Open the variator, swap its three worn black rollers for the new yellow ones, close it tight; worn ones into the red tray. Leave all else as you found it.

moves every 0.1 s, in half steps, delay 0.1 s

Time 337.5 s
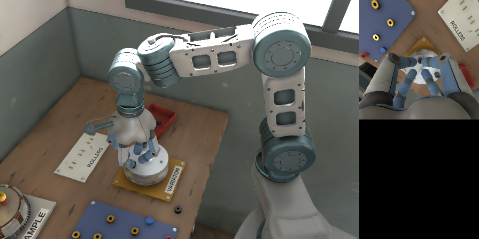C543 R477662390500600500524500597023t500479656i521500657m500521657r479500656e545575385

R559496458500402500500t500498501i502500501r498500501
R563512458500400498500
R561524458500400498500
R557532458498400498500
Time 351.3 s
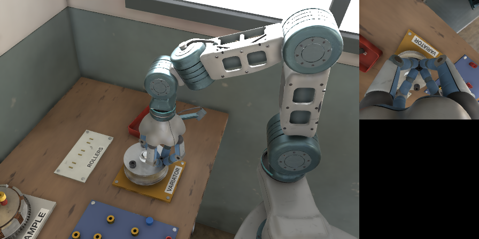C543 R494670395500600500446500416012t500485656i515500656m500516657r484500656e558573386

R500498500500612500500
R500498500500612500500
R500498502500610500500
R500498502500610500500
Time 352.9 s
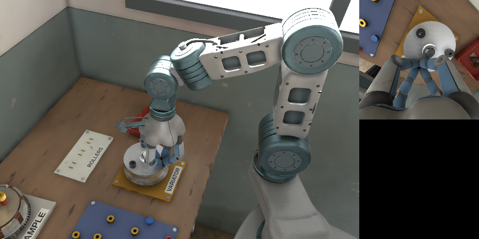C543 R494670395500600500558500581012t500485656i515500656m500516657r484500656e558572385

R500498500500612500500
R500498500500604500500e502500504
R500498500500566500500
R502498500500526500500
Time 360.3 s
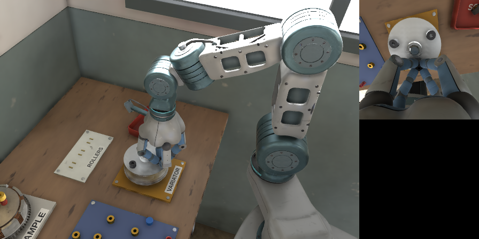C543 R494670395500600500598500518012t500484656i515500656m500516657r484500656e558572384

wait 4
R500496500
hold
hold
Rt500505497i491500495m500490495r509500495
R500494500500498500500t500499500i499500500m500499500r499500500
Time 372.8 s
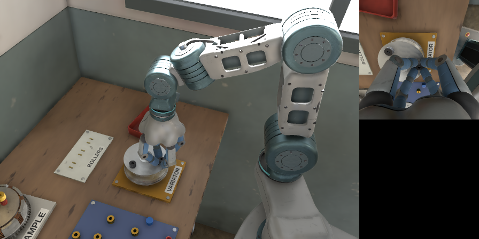C543 R494670395500600500544500410015t500483658i518500658m500517658r483500658e558573386

R500500500500606500500t500511494i484500491m500484491r517500491
R502498500500610500500t500512494i482500490m500482490r518500490
R500500500500610500500m500482490r519500489
R500498500500610500500t500512494
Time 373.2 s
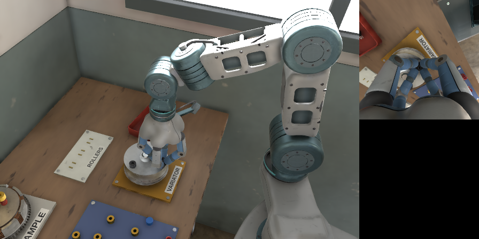C543 R494670395500600500463500407012t500484657i516500656m500516657r485500657e558573386

R500498500500612500500
R500498500500612500500
R500498500500610500500
R500498500500610500500
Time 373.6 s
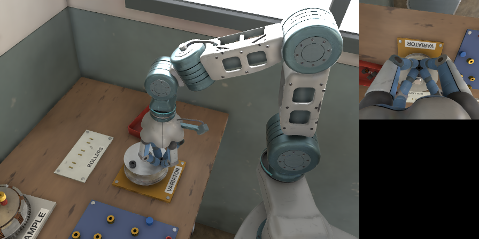C543 R494670395500600500412500453012t500484657i516500656m500516657r485500657e558573386

R500498500498610500500
R500498500498610500500
R500498500500610500500
R500498500500610500500
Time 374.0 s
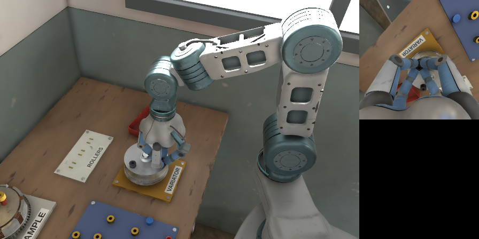C543 R494670395500600500408500539012t500484657i516500656m500516657r485500657e558573385

R500498500500610500500
R500498500500610500500e504502504
R500498500500610500500
R500498500500610502500
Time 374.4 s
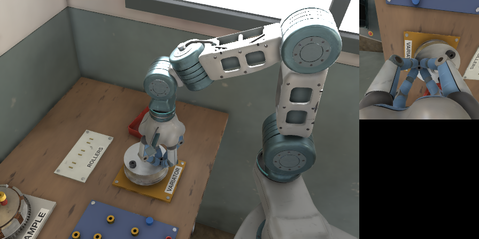C543 R494670395500600500454500589012t500484657i516500656m500516657r485500657e558573385

R500498500500612500500
R500498500500612500500
R500498500500610500500
R500498500500610502500
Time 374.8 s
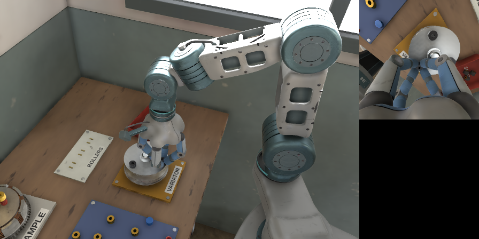C543 R494670395501600500532500595012t500484657i516500656m500516657r485500657e558573385

R500498500500610502500
R500498500500610500500
R500498500500610498500
R500498500500604500500
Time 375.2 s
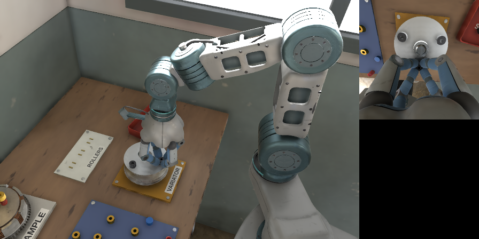C543 R494670395500600500593500536012t500484657i516500656m500516657r485500657e557572384

R500498500502566500500
R500498500500526500500
Rt500510495i486499493m500485492r516499492
R500498500500500500500t500509496i488499494m500487493r514499493
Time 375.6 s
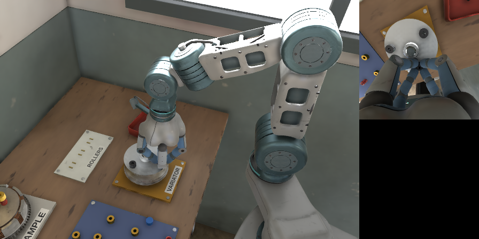C543 R494670395500600500600500506012t500484657i516500656m500516657r485500657e557572384

Rt500508496i489499495m500488494r513499494
hold
Ri488499494r513499493
Rt500506497i491499496m500490495r510499495
Rt500502499i497500499m500497499r503500499
R500498500500498500500t500499500i501500500m500501500r499500500
R500496500500496500500t500497500i503500500m500503500r497500500
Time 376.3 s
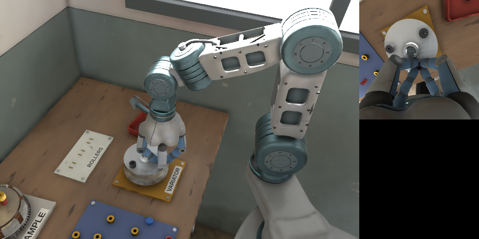C543 R494670395500600500600500507015t500483657i517500657m500517657r484500657e557572384

R500494500500488500500
R500494500500454500500
R500496500500416500500t500499500m500501500r498500500
R500496500500394500500t500499500i501500500m500502500r498500500
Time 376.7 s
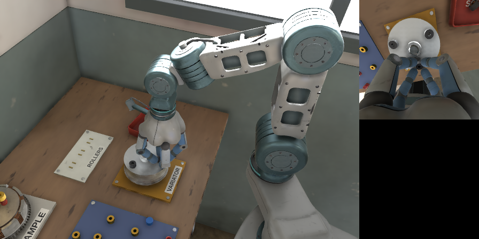C543 R494669395500600500596500529019t500481657i519500657m500519657r482500657e558572384

R500496500500390500500t500498500r498500500
R500496502500390500500r498500500
R500498500500390500500i501500500
R502498500500390500500
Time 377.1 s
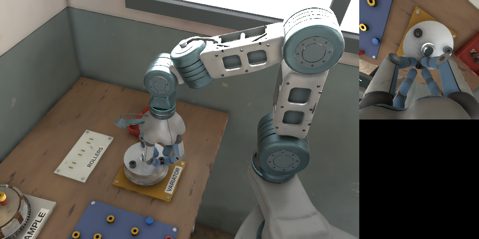C543 R494668395500600500547500588023t500479657i520500657m500521657r479500657e558572384

R502500500500390500500
R500500500500392500500
R498500500500390500500
R500500500500390500500
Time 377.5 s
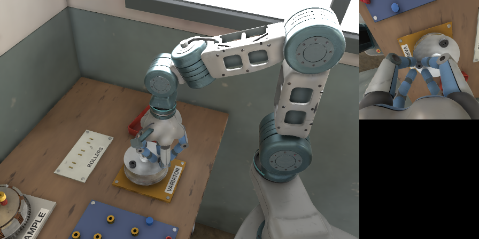C543 R494668395500600500471500596023t500479657i521500657m500521657r479500657e559572385

R500500500500390500500
R500500500500390500500
R500500500500390500500
R500500500500390500500
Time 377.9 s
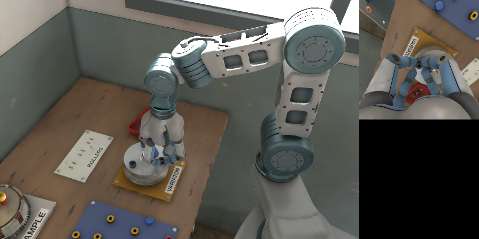C543 R494668395500600500411500546023t500479657i521500657m500521657r479500657e559572385

R500500500500392500500
R500502500500392500500
R500504500500390500500
R500504500502390500500
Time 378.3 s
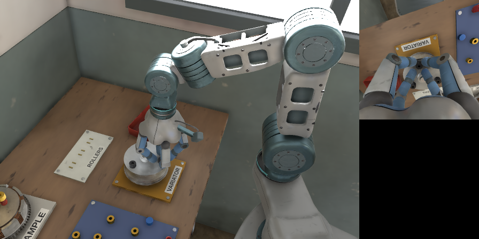C543 R494669395500600499408500461023t500479657i521500657m500521657r479500657e559573385

R500504500502390500500
R500504500500390500500
R500504500500398500500
R500502500500434500500
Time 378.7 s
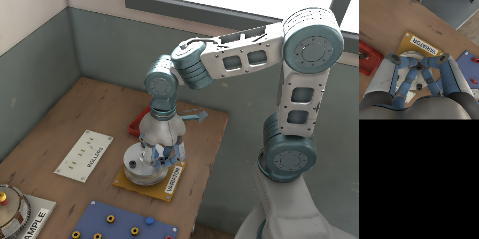C543 R494670395500600500454500411023t500479657i521500657m500521657r480500657e558573385

Rr498500501
R498502500500496500500t500500501
Rr497500502
hold
Rt500505500i496500501m500496501r502500502
R500502500500502500500t500506499r503500501
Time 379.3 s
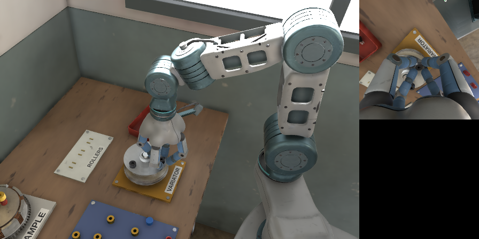C543 R494670395500600500473500404023t500479658i521500657m500521657r481500656e558573385

R500504500500504500500i496500500m500496500r504500500
Rt500502499i497500499m500497499r503500499
R500502500500526500500t500506496i490500494m500490494r510500494e500506504
R500502500500566498500t500511494i483500490m500483490r517500490
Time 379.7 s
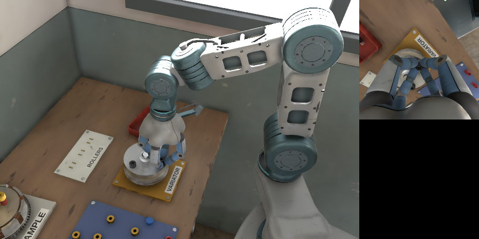C543 R494670395500600500471500404016t500483657i518500658m500518658r483500658e558573385

R502502500500596500500t500513493i481500489m500481489r519500489
R500502500500608500500t500512494m500482490
R500500500500608500500
R500500500500608500500
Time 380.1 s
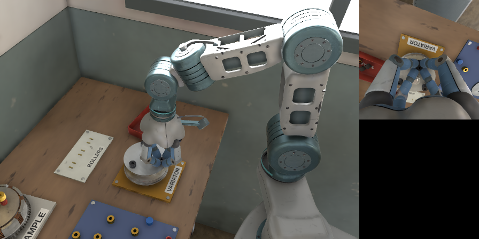C543 R494670395500600500417500445012t500485656i516500656m500516656r485500656e558573386

R500500500500608500500
R500500500498608500500
R500500500498608500500
R500500500500608500500
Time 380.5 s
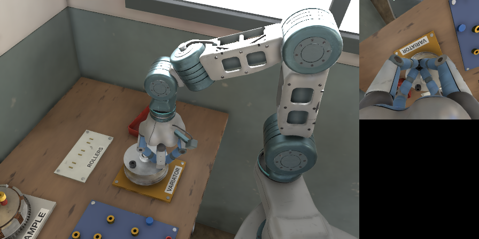C543 R494670395500600500400500509012t500484656i516500656m500516656r485500656e558573385

R500500500500608500500
R500500500500608500500e502502504
R500500500500608500500
R500500500500608500500
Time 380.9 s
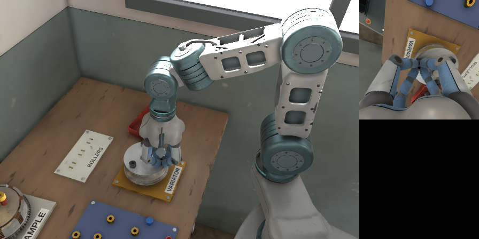C543 R494670395500600500435500576012t500484656i516500656m500516656r485500656e558573385

R500502500500608500500
R500502500500608500500
R500502500500586500500
R500502500500544500500
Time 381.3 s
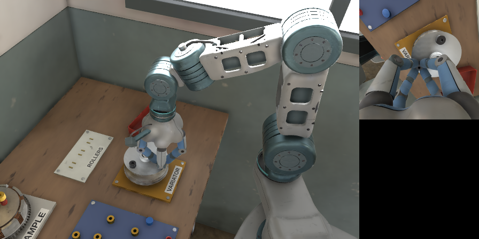C543 R494670395500600500516500599012t500485656i516500656m500516656r485500656e558573385

hold
hold
R500502500500508500500t500514493i479500488m499479488r523500487
R500502500500522500500t500519489i471500481m499471481r531500479
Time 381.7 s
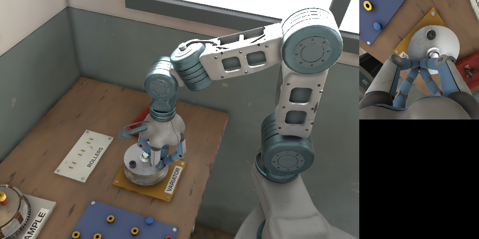C543 R494670395500600500526500596012t500484656i516500656m500516656r485500656e558573385

R500502500500556500500t500520488i470500480m499470480r532500478
R500502500500590500500
R500502500500608500500i470500479m499470479
R500502502500608500500
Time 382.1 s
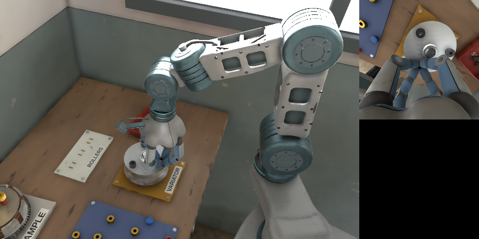C543 R494670395500600500559500580011t500485656i516500656m500515656r485500656e558573385

R500502502500592500500
R500502502500572500500e500500506
R500502502500556500500
R500502502500544500500
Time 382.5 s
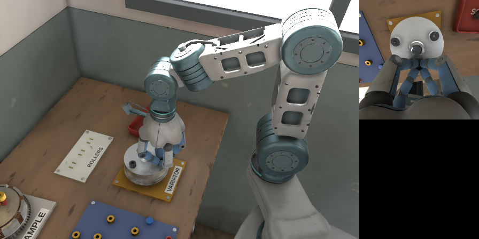C543 R494670395500600500596500528011t500485656i516500656m500516656r485500656e558572385

R500502502500526500500
hold
hold
Rt500515492i476500486m499477486r525500485
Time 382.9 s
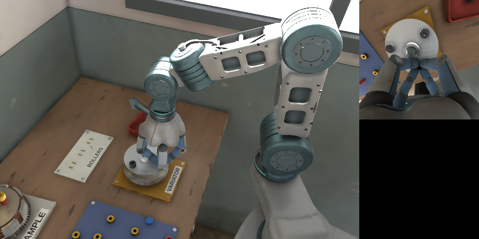C543 R494670395500600500600500509013t500485656i516500656m500516656r485500657e557572385

Rt500505498i492500496m500492496r509500496
Rt500499500i501500500m500501500r499500500
Rt500497500i503500500m500503500r497500500
Rt500497500i503500500m500503500r497500500
hold
Ri502500500r498500500
Ri502500500r498500500
R500500500t500499500i502500500r498500500
R502490500i502500500r498500500
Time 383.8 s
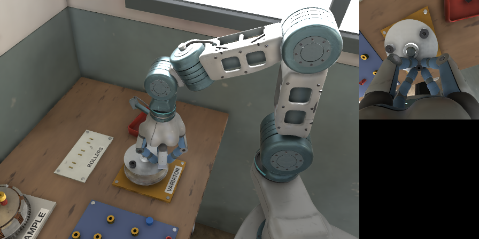C543 R494671395500600500600500508019t500482656i519500656m500520657r482500656e558572385

R500474500i501500500
R500452500500496500500t500498500m500501500r498500500
R500434498500490500500t500498501i501500501m500502501r498500501
R504418496500484500500t500497501i502500501m500503501r498500501
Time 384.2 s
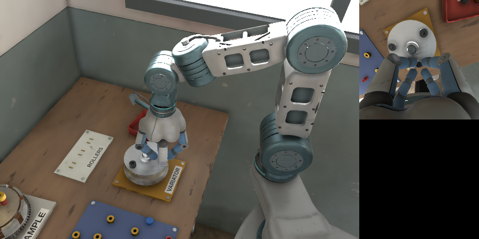C543 R494664395500600500599500510021t500480656i521500656m500520657r480500656e562572384

R506412494500480500500r498500501
R508416494500480498500
R508426494500482498500
R506446496498486498500
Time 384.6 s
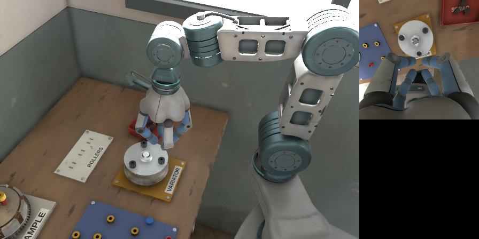C543 R495648394499600500598501522026t500478657i522500657m500522657r478500657e566572383

R504466496498490498500
R502484498
hold
hold
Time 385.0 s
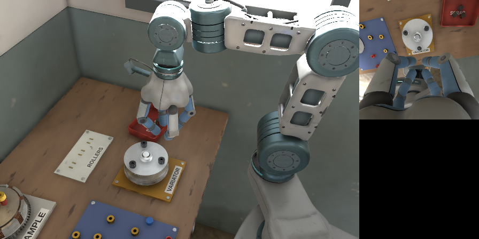C543 R496640393500600500596500529026t500478657i522500657m500522657r478500657e568572383

hold
hold
hold
hold
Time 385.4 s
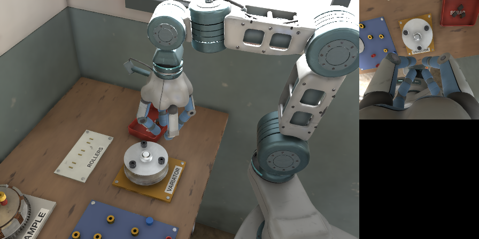C543 R496640393500600500596500529026t500478657i522500657m500522657r478500657e568572383

hold
hold
hold
hold
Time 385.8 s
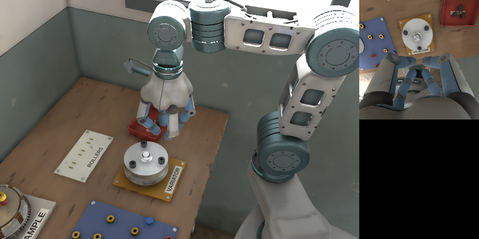C543 R496640393500600500596500529026t500478657i522500657m500522657r478500657e568572383

done
